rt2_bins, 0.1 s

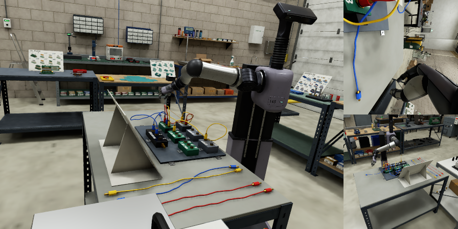R -244 -578 154, -63 -22 -75, 34 -94 0, 11, tips 13 23 105, 13 56 105, 5 36 63, -8 34 55. Base. Camera 1284 -617 503, -96 7 -29, 4 100 8

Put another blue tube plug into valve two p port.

0 115 128 116 127 132 120 219 128 128 128 128 128 128 128 128 128 128 128 128 128 128 128
